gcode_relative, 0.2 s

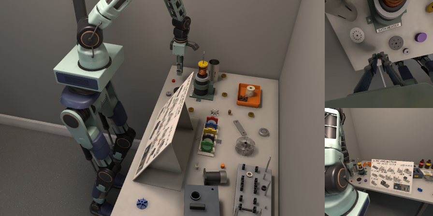R 350 290 78, 0 1 -100, 5 -100 -1, 14. Base. Camera 697 -1123 1109, -22 71 -66, 95 30 0

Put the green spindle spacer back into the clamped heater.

G91 G1 X1.0 Y-0.1 Z45.0 A0.0 B-0.1 C0.5 S0.0
